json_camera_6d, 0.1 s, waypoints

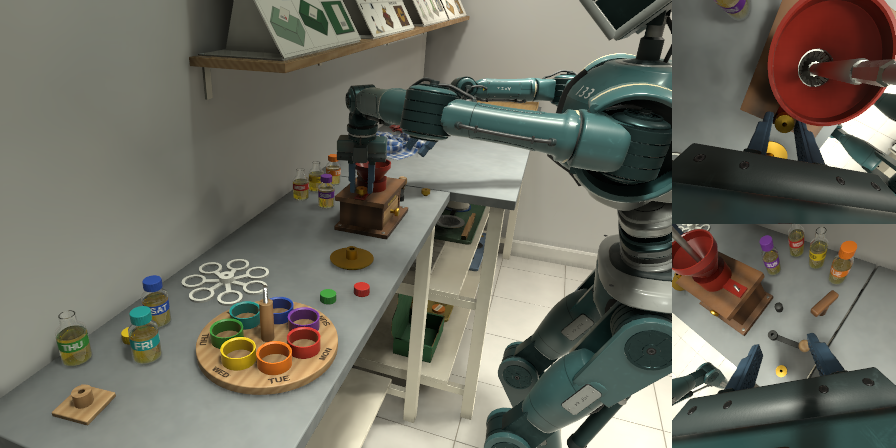R 227 -213 1464, -61 79 9, -38 -39 84, 63. L 61 -87 1231, 1 89 46, 99 6 -14, 30. Base. Camera 547, 1 -91 -42
{"right": {"position": [0.227, -0.213, 1.464], "rotation": [-0.697, -0.480, -0.533, -0.376, -0.388, 0.842], "gripper": 0.063}, "left": {"position": [0.061, -0.087, 1.231], "rotation": [0.155, -0.453, 0.878, 0.988, 0.063, -0.142], "gripper": 0.030}, "base": [0.000, 0.000, 0.000]}

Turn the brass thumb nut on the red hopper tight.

{"right": {"position": [0.227, -0.214, 1.463], "rotation": [-0.699, -0.488, -0.523, -0.363, -0.389, 0.847], "gripper": 0.063}, "left": {"position": [0.061, -0.087, 1.231], "rotation": [-0.302, -0.439, 0.846, 0.953, -0.148, 0.264], "gripper": 0.030}, "base": [0.000, 0.000, 0.000]}
